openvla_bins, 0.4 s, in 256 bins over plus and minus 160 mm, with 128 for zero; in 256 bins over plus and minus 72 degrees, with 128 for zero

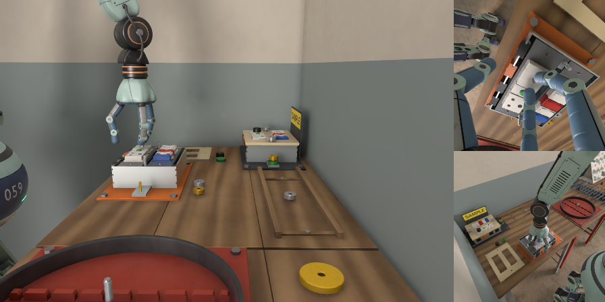R -222 -32 866, -1 97 25, 100 1 0, 46, tips 0 -58 147, 15 8 147, -15 9 147. Base. Camera 271, 0 -97 -24

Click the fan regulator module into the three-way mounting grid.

127 143 132 128 128 128 82 128 128 128 128 128 128 128 128 128 128 128 128
